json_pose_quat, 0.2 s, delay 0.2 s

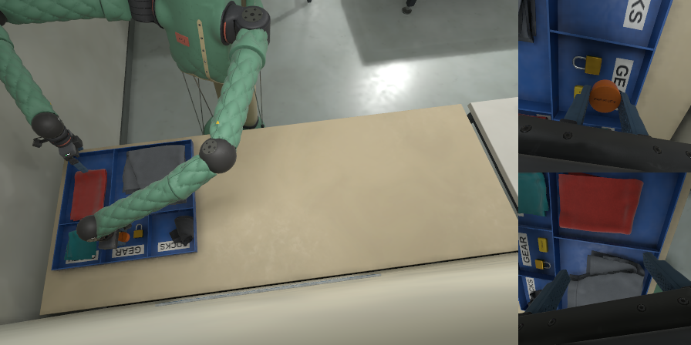R 742 -267 246, 15 2 -99, -67 -73 -11, 110. L 963 -10 121, -1 0 -100, 91 41 -1, 41. Base. Camera 917 597 1237, -34 -15 -93, -35 94 -2
{"right": {"position": [0.742, -0.267, 0.246], "rotation": [0.036, -0.929, 0.363, -0.064], "gripper": 0.110}, "left": {"position": [0.963, -0.010, 0.121], "rotation": [0.005, -0.543, -0.840, 0.001], "gripper": 0.041}, "base": [0.000, 0.000, 0.000]}

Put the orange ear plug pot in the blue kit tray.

{"right": {"position": [0.742, -0.267, 0.247]}, "left": {"position": [1.000, -0.037, 0.096], "rotation": [0.000, -0.537, -0.844, 0.000], "gripper": 0.037}}
